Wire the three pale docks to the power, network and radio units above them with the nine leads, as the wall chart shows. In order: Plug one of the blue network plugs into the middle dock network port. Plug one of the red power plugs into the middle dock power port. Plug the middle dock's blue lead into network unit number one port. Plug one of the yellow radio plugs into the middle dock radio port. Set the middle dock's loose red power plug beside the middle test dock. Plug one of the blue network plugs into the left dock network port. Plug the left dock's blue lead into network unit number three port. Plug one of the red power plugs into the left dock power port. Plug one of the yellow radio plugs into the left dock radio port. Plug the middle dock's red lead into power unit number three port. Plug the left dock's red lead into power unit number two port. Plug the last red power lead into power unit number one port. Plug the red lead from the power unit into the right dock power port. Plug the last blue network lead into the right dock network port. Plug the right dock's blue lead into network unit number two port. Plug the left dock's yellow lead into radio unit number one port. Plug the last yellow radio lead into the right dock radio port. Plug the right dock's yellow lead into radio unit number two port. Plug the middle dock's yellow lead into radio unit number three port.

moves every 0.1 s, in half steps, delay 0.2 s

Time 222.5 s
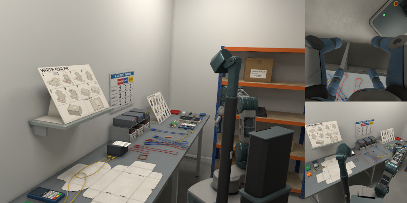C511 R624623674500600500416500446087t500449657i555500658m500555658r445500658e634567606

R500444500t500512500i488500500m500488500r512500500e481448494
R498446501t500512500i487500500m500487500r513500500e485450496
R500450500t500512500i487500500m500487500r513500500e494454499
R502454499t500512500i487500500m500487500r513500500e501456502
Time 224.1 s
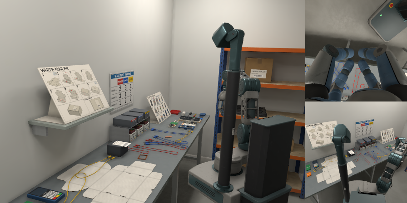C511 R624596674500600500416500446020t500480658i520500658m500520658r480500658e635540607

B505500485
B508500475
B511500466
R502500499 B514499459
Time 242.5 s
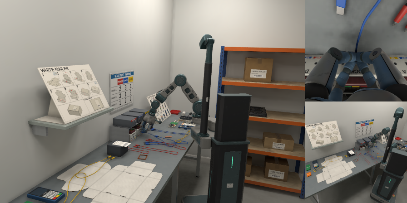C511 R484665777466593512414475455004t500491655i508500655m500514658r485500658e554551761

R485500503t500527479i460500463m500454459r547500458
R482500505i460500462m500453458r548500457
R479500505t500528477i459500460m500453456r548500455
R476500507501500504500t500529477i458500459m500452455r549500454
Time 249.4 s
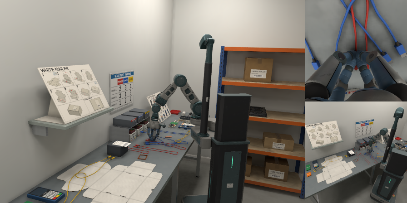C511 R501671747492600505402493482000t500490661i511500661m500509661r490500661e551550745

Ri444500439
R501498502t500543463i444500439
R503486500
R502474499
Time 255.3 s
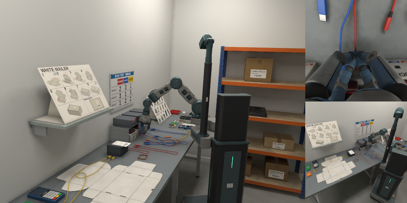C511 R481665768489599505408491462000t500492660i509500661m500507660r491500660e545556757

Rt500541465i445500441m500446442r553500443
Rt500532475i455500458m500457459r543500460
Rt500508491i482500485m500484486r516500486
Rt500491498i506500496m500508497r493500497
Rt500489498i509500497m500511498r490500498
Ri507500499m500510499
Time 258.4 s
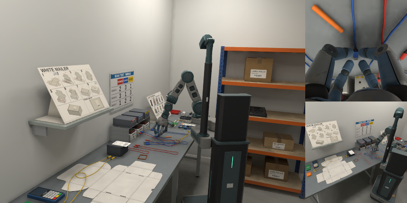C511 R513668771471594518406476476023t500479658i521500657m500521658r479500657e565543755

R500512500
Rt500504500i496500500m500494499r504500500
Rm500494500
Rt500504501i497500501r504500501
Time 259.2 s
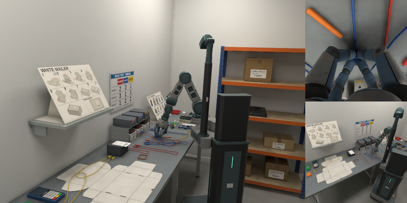C511 R513672771471594518406476475011t500486657i515500657m500516658r483500658e561545755

Ri495500500r500500499
R500504500t500505498i493500496m500490496r510500496
hold
hold
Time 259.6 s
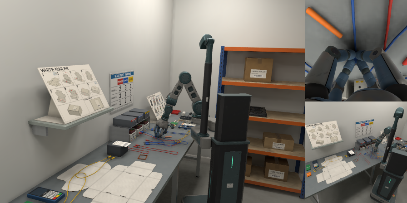C511 R513672771471594518406476475011t500485657i511500658m500515657r483500658e561545755

Rt500505498i494500496m500489495r511500495
Ri494500496m500488494r512500494
Rt500505497i493500496m500487493r513500493
Ri492500496m500486493r515500493
R500502500t500505498i491500495m500485492r516500492
R498492501t500506497i490500494m500483491r517500491
R497482500500498500500i489500493m500482490r518500490
R489470498t500507496i487500492m500481489r519500489
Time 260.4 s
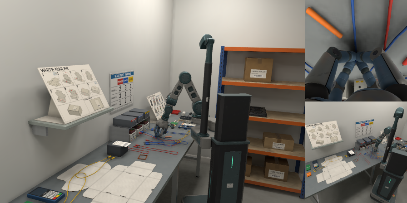C511 R513672771471594518406476475005t500490655i509500655m500514658r484500658e561545755

R477462495500496500500t500508496i486500492m500480489r520500489
R461448490500492500500t500508495i485500491m500479488r522500488
R451432486500488500500t500509495i484500490m500478487r523500487
R446416486501486502500t500510494i483500489m500476486r524500486
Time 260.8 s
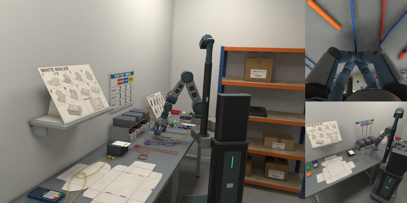C511 R510666770471594518407476473005t500490655i509500655m500514658r484500658e566543754

R446410486501486502500t500511494i482500489m500475485r525500485
R448408488501486502500t500511493i481500488m500474484r526500484e526490489
R450414489501486502500t500512493i480500487m500473483r527500483
R454436491500490500500t500513492i479500486m500472482r528500482
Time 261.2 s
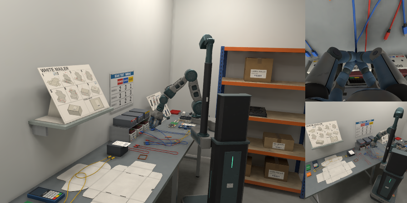C511 R500649767468594515410475464005t500490655i508500655m500514658r484500658e573540753

R458462496498492501500i478500485m500471481r529500481
R465494503t500514491i477500484m500470480r530500480
R475514506t500515491i476500483m500469479r531500479
R486514505t500515490i475500482m500468478r532500478
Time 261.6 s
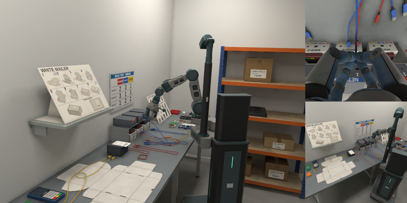C511 R490635765467594512413475457005t500490655i508500655m500514658r484500658e574539752

Rt500516489i474500481m500467477r533500477
Rt500517489i473500480m500466476r534500476
hold
Rt500518488i472500478m500464474r536500474
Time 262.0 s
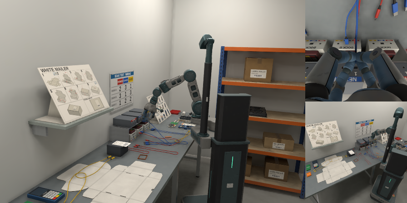C511 R486637766466593512414474457005t500490655i508500655m500514658r484500658e570541753

R491502504t500519487i471500477m500463473r537500473
R481502508i470500476m500463472r538500472
R480502509t500520487i469500476m500462471r538500471
R483498507t500520486i468500475m500461470r539500470
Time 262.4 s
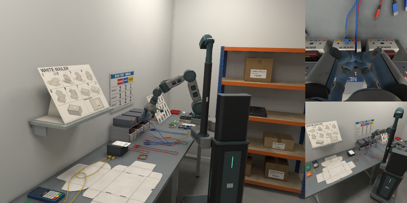C511 R485637766466593512414474457005t500491655i508500655m500514658r484500658e570541753

R486498505t500521485i468500473m500460468r540500468
R488500504
R491500501
Rt500523483i465500470m500458465r543500465
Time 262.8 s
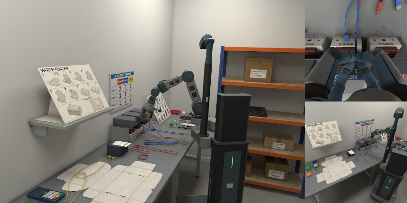C511 R482638768466593512413474457005t500491655i508500655m500514658r484500658e566542753

hold
Rt500524482i464500468m500456463r544500463
Rt500525482i463500467m500456462r545500462
R496500501t500525481i462500466m500455461r545500461
R494500502501498502500t500526480i462500464m500454459r546500459
R491500504i461500464m500453458r547500459
R488500504t500527479i460500462m500453457r547500457
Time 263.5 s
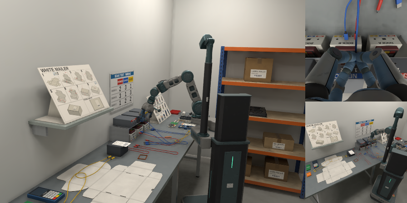C511 R481637768466593512413474457004t500491655i508500655m500514658r484500658e566542753

R486500505i460500461m500452455r548500456
R485498506t500528478i459500460r549500455
R480500507t500529477i458500459m500451453r549500454
R477500506i458500458m500451452r550500453
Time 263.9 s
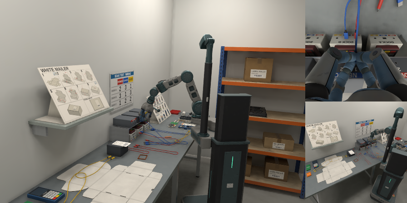C511 R480637769466593512414475456004t500491655i508500655m500514658r484500658e565543754

R482500505t500530476i457500457m500450451r550500452
Rt500530475i457500455m500450449r551500450
hold
hold
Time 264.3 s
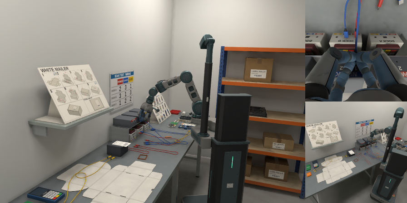C511 R478637769467594512414475456004t500491655i508500655m500514658r484500658e563544754

R491500501
R497500500
R502500499
R505500497
R508498497t500528477i459500459m500451453r549500454
R508498497500500500500t500529477r549500453
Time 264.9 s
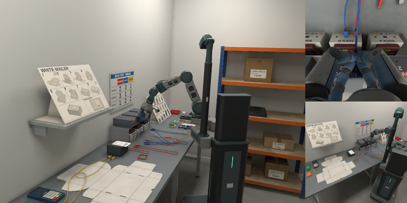C511 R478638769466593512414474456004t500491655i508500655m500514658r484500658e564543754

Rt500530475i457500455m500449449r551500450
hold
Rt500529476i457500456m500450450r550500451
Rt500521484i467500471m500459466r541500466
Rt500503496i491500492m500484488r518500488
Rt500490503i511500502m500504499r497500499
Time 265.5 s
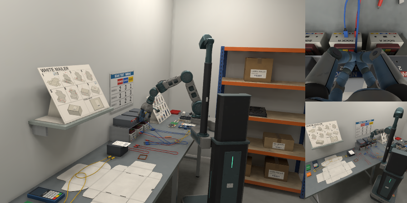C511 R479638769465593513414473456004t500491654i508500655m500514658r484500658e565543754

Rt500487504i514500503m500507500r494500500
R505498497t500487504i515500504m500508500r494500500
Rt500495501i507500502m500505501
Rr499500500
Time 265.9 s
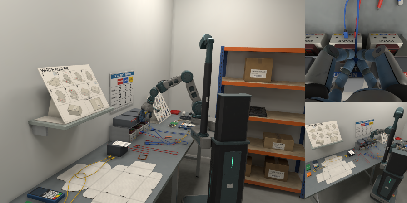C511 R479637769465593512414474456019t500481657i517500656m500518657r481500657e565543754

R503496500t500502500i499500500
R512484496t500509496i486500494m500487494r514500494
R524472495500502500500t500503500i497500500m500497500r503500500
R541472503500508500500t500511494i483500491m500483491r516500491
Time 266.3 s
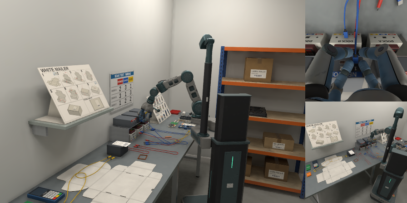C511 R480637769465593512414474456023t500479657i521500657m500521657r479500657e565543753

R556482514500518500500t500497501i503500502m500503502r496500502
R577492526499528498500t500507497i489500495m500489495r511500495
R596498535499536498500t500493503i507500503m500507503r492500504
R612500544500542497500t500502499i495500498m500495498r504500498
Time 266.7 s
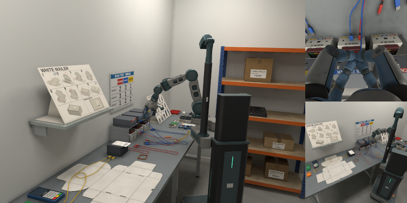C511 R489632770466593515410473464009t500485655i512500654m500513654r487500654e574540753

R621500547500546497500t500496503i507500503m500506503r493500503
R624500547499548498500t500498502r495500503
R618500546499546498500
R589502535500534497500
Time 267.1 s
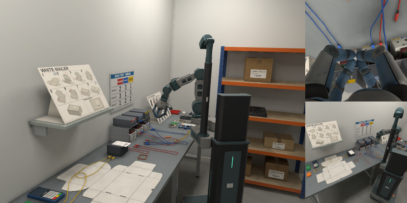C511 R513632779473593525404474493012t500483656i514500655m500514656r486500655e591537753

R557502521500522497500e534506489
R540500516500516497500
R538500515499516498500
R539500517499516498500
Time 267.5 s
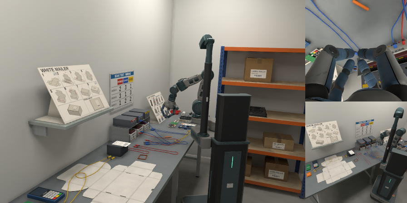C511 R531632786479593530405474515017t500482657i518500657m500518657r482500658e605538752

R539500517499514498500e530504535
R546500517500516497500e542502573
R559500524500522500500e546500583
R563500524500524500500e547498570
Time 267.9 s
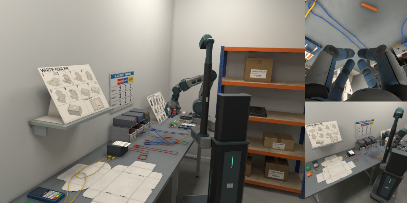C511 R539632789483593531407475526017t500482657i518500657m500518657r482500658e611539753

R566500524499526498500e546498555
R585500533499532498500e557498550
R608500541497540500500e573498544
R620504545497546500500e576498532
